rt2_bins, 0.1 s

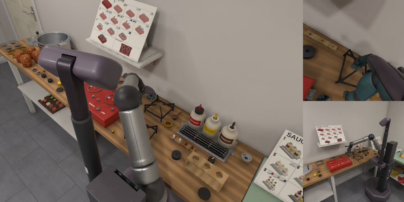R 506 400 108, 0 0 -100, 98 -20 0, 64, tips 15 8 124, 24 86 125, 7 86 126, -10 40 66, -22 39 59. Base. Camera -252 -216 942, 61 46 -65, 64 -77 5

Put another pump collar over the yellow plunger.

0 137 143 123 128 128 138 85 128 128 128 128 128 128 128 128 128 128 128 128 128 128 128 128 128 128
